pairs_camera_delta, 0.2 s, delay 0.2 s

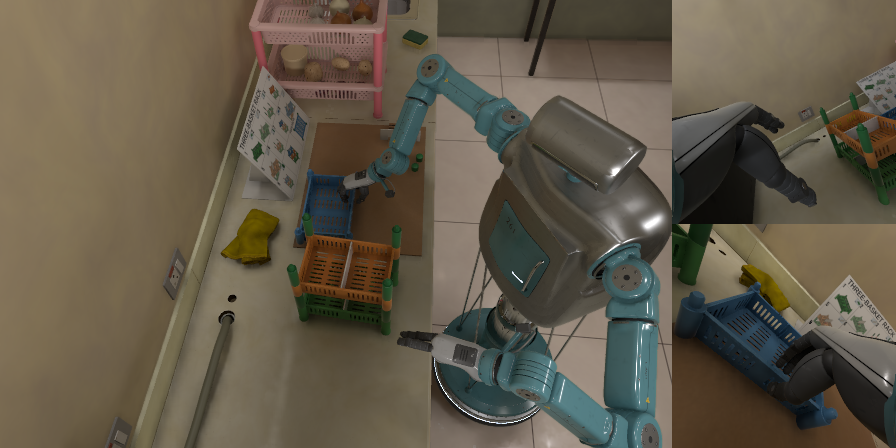R 54 -79 1719, -8 56 82, -99 -15 1, 25, tips 15 27 124, 21 67 125, 4 67 126. L 190 246 1068, -29 17 94, 92 33 23, 96, tips 16 13 123, 21 -104 125, 4 -107 125. Base. Camera 1418, -6 -58 -81

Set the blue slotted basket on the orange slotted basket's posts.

R: position x=+2 y=+9 z=+14 grip=-16 thumb thumb_x=+0 thumb_y=+8 thumb_z=+0 index index_x=+0 index_y=-9 index_z=+0 middle middle_x=+0 middle_y=-10 middle_z=+0 | L: position x=+0 y=+0 z=+0 thumb thumb_x=+0 thumb_y=+0 thumb_z=+0 index index_x=+1 index_y=-1 index_z=-1 middle middle_x=+0 middle_y=+0 middle_z=+0 | base forward=+0 left=+0 turn_left=+0.0
